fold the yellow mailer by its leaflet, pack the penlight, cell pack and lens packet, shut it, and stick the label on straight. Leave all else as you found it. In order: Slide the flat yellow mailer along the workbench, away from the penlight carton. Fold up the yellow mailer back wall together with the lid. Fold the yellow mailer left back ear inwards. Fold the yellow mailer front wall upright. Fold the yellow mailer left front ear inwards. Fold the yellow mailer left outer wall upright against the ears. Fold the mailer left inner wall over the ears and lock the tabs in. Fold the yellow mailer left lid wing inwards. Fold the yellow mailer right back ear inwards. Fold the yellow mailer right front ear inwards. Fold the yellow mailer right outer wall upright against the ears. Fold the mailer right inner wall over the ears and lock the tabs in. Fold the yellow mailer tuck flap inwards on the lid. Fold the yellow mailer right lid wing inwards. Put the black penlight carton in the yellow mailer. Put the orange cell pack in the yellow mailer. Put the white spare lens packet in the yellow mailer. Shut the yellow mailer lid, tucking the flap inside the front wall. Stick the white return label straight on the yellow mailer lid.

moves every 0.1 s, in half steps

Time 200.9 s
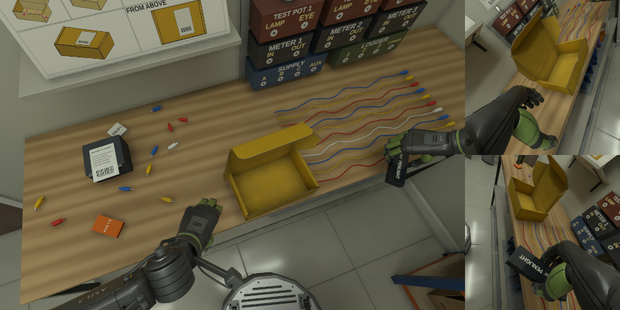C565 R616659319500600500408500539037t515519624i521570625m504571625r487570621l473568609e647625240 L483653271500600500474500403073t515497625i521409625m504408626r488408621l473411609e410596209

hold
hold
hold
hold
hold
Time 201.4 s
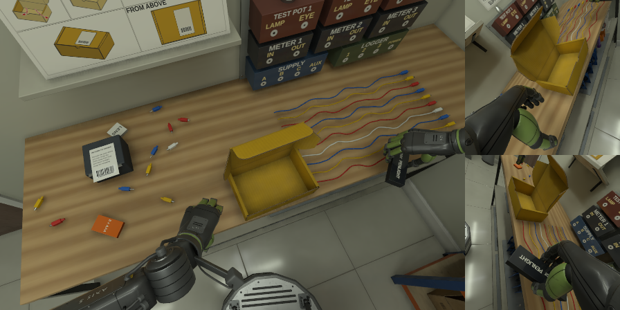C565 R616659318500600500408500539037t515519624i521570625m504571625r487570621l473568609e647625240 L482653271500600500474500403073t515497625i521409625m504408626r488408621l473411609e410596209

hold
hold
L457500501
L414504502
L396506502
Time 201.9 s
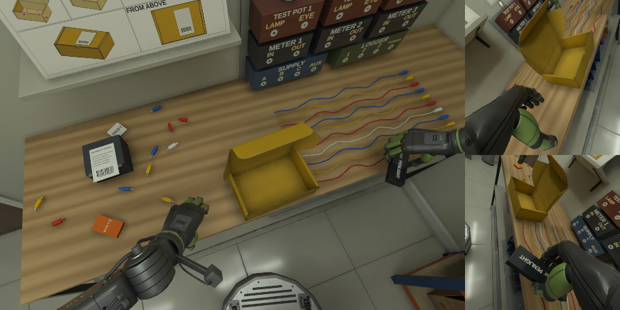C565 R616659319500600500408500539037t515519624i521570625m504571625r487570621l473568609e647625240 L471654271500600500474500403073t515497625i521409625m504408626r488408621l473411609e407595200

L398504501
L399504503
L401506506
L401506506
L400504504
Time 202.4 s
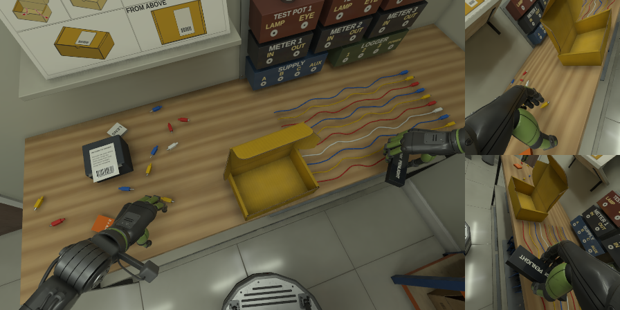C565 R616659319500600500408500539037t515519624i521570625m504571625r487570621l473568609e647625240 L443656273501600500474500403073t515497625i521409625m504409626r488408621l473411609e405592183

L399504503
L401504502
L402504503
L403504505
L402506503
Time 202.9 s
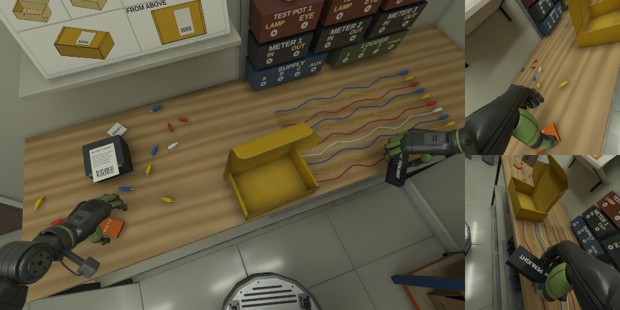C565 R616659319500600500408500539037t515519624i521570625m504571625r487570621l473568609e647625240 L415658274501600500474500403073t515497625i521409625m504409626r488408621l473411609e405592179

L405510504
L423532503
L448552500
L474538498500500503500
hold
